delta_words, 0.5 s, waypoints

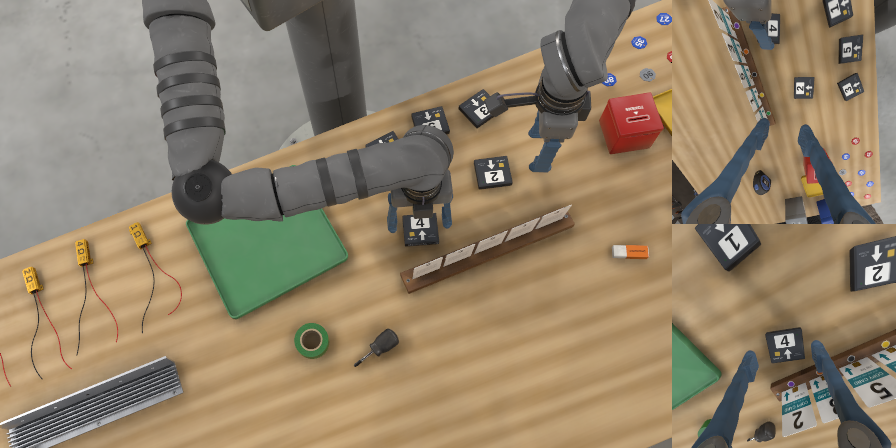R 38 1202 490, 0 100 0, 100 0 5, 84. L 236 1042 545, 0 100 1, 9 -1 100, 46. Camera 1257, -9 92 37, 100 10 0

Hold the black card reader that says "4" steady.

R right 3 down 5 away 2 tipaway 0 L right 21 down 17 near 18 ccw 13
